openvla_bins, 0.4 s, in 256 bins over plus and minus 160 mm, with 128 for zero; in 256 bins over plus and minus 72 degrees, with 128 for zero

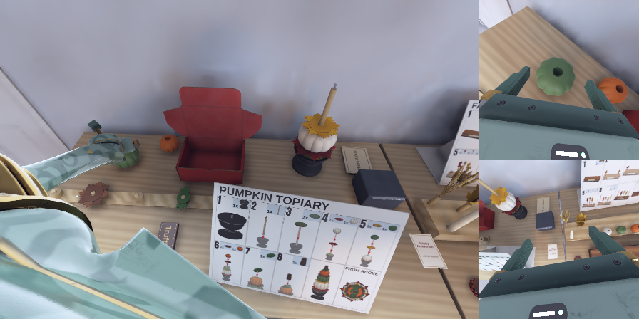R 597 14 338, -1 0 100, 100 -2 1, 110. L -430 -38 813, -32 -6 95, 89 -35 28, 108. Base. Head 33 50. Camera 1477, 0 -64 -77

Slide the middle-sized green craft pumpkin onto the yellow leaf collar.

128 128 128 128 128 128 254 126 135 137 128 128 128 250 128 128 128 128 128
